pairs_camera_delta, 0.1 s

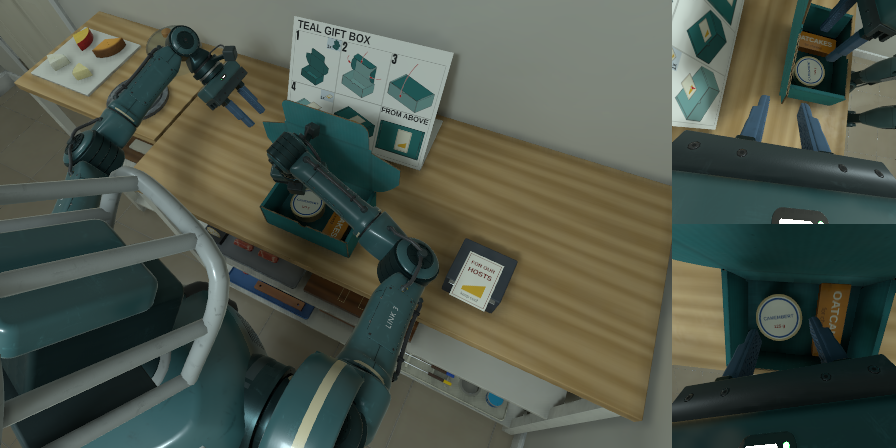R -66 -91 967, 11 20 97, 98 14 -14, 61. L -194 -258 981, 64 61 47, -46 79 -39, 36. Base. Camera 1778, -8 -49 -87

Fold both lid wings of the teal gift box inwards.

R: position x=+37 y=+6 z=-33 rotation rx=-1.7 ry=-7.5 rz=-6.0 grip=-25 | L: position x=+1 y=+0 z=+0 rotation rx=+0.1 ry=+0.0 rz=+0.1 | base forward=+0 left=+0 turn_left=+0.0
